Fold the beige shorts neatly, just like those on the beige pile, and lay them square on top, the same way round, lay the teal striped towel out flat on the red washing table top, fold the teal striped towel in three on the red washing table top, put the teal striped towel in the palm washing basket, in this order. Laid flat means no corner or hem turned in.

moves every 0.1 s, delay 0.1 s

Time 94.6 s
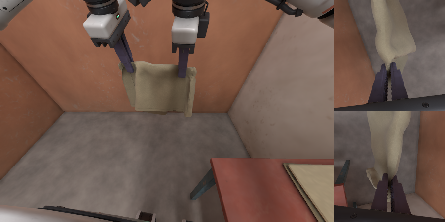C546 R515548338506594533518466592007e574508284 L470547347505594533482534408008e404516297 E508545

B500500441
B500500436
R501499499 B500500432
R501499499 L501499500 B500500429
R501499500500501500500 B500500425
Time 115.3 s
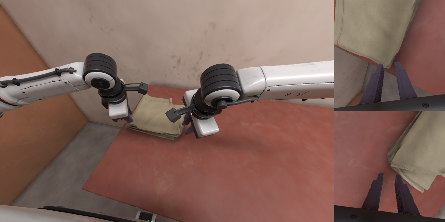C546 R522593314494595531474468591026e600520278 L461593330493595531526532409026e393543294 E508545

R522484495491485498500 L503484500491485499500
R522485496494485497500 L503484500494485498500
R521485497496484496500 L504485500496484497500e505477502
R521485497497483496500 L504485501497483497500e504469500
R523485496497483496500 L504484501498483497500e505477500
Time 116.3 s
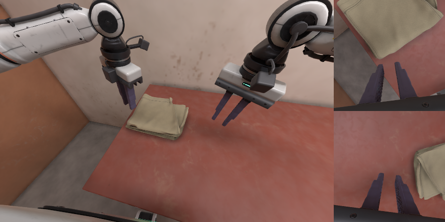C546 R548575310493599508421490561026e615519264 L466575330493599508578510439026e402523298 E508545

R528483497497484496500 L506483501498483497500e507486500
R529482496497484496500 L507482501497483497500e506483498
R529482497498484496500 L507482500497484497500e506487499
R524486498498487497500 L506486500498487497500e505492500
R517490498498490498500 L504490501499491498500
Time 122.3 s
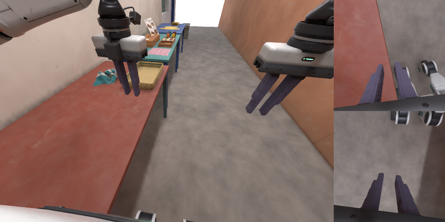C546 R568562307500600500403500525026e620517258 L471562331499600500597501475026e407514298 E508545

B532500500
B537500500
B542500499
B547500499
B551500500
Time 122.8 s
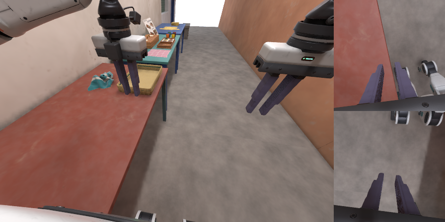C546 R568562307500600500403500525026e620517258 L471562331499600500597501475026e407515298 E508545

B555500500
B558500500
B561500500
B564500500
B567500499
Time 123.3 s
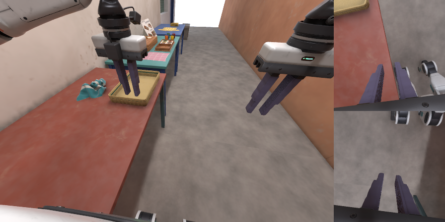C546 R568562307500600500403500525026e621517261 L471562331499600500597501475026e408514301 E508545

B569500499
B570500500
B571500500
B571500499
B571500499
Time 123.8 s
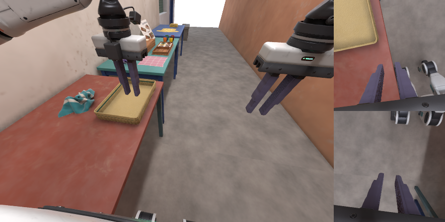C546 R568562307500600500403500525026e620517258 L471562331499600500597501475026e407514298 E508545

B571500500
B570500500
B569500500
B567500500
B565500499
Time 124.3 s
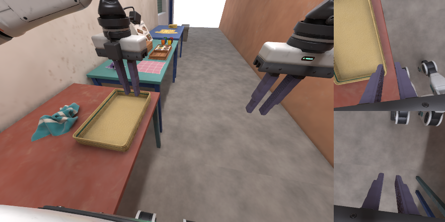C546 R568562307500600500403500525026e620517258 L471562331499600500597501475026e407514298 E508545

B562500499
B558500500
B555500500
B551500500
B547500500
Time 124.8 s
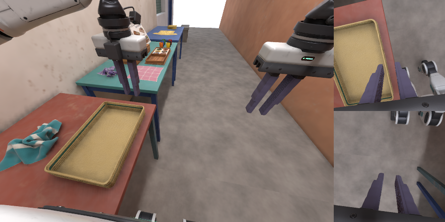C546 R568562307500600500403500525026e620517258 L471562331499600500597501475026e407514298 E508545

B543500500
B538500499
B532500499
B527500500
B522500500
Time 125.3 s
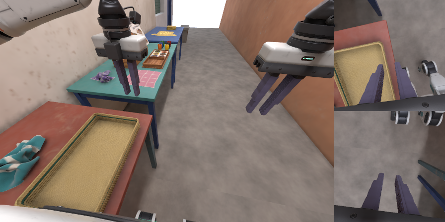C546 R568562307500600500403500525026e620517259 L471562331499600500597501475026e407514299 E508545

B516500500
B510500500
hold
B501500502
B500500506
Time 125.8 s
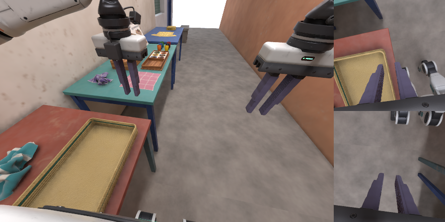C546 R568562307500600500403500525026e620517258 L471562331499600500597501475026e407514297 E508545

B500500510
B500500513
B500500513
B500500511
B501500507
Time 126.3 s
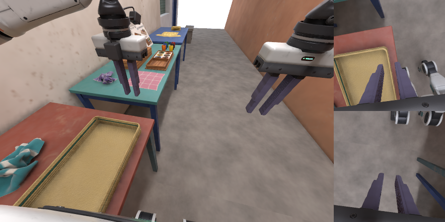C546 R568562307500600500403500525026e620517258 L471562331499600500597501475026e407514297 E508545

hold
L500500500
hold
hold
hold
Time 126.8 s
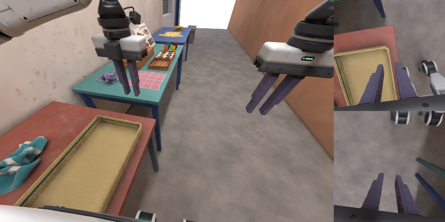C546 R568562307500600500403500525026e620517258 L471562331499600500597501475026e407514298 E508545

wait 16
E488500
E466500
E444500
E438500
E453500
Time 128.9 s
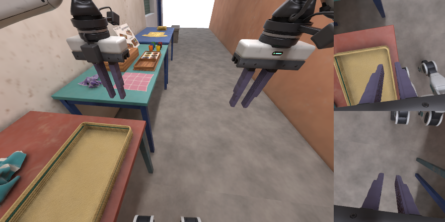C546 R555562317500600500400500509026e614517276 L455562325499600500600501490026e397514282 E499545

hold
hold
hold
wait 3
E501500
E512500
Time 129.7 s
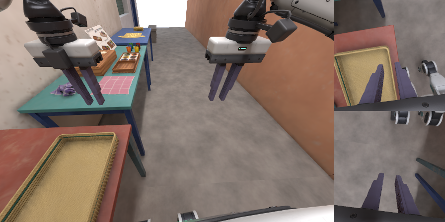C546 R544562323500600500400500497026e607517290 L443562319499600500600501503026e391514269 E492545

E537498
E570497
E602495
E626494
E639493
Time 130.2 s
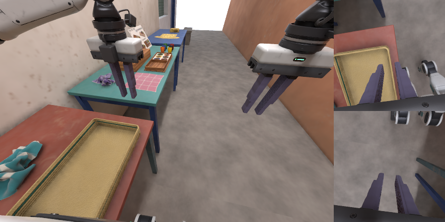C545 R572563304500600500404500529026e621517252 L475563332499600500596501471026e410515301 E511544

E639493
E627494
E603495
E570497
hold
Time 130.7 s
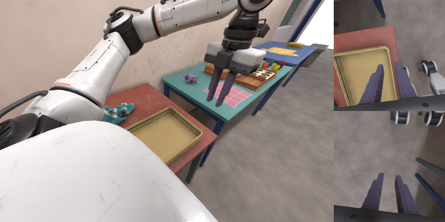C543 R604563241500600500445500583026e609518170 L547563324499600501555501417026e478516342 E550542

hold
hold
hold
hold
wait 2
B496500500
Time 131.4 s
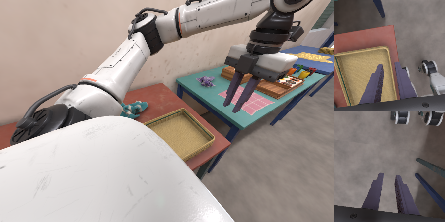C543 R605563232500600500452500588026e604518161 L556563320499600501548501412026e488516344 E555542

B483500500
B468500500
B456500500
B453500499
B459500499
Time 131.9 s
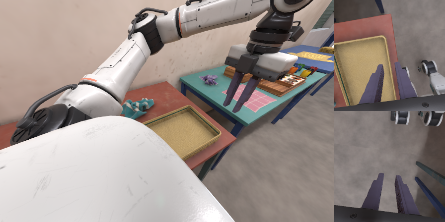C543 R605563232500600500452500588026e606518162 L556563320499600500548501412026e490516345 E555542

B472500500
B488500502
B491500511
B480500527
R498499500 L497499500 B465499544
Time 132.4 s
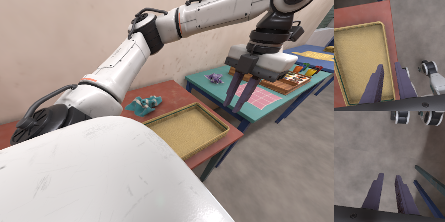C543 R605564232500600500452500588026e603518159 L555564320499600500548501412026e489515344 E555542

B455498555
R498499500 B452497558
B456498552
B467499539
B482499522
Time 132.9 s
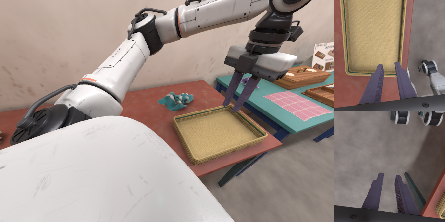C543 R605563233500600500452500588026e605518160 L555563320500600501548501412026e491516345 E555542

hold
R503502499 L504502500
L502501500
R499499500
hold
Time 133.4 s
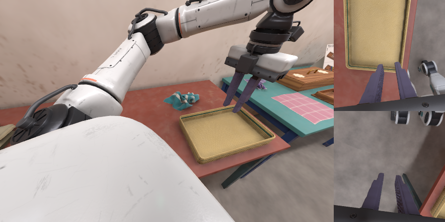C543 R605564232500600500452500588026e604518160 L556563320499600501548501412026e488516344 E555542

hold
hold
B500500496
B500500484
B500500468
R501500498 L501500499 B500500453
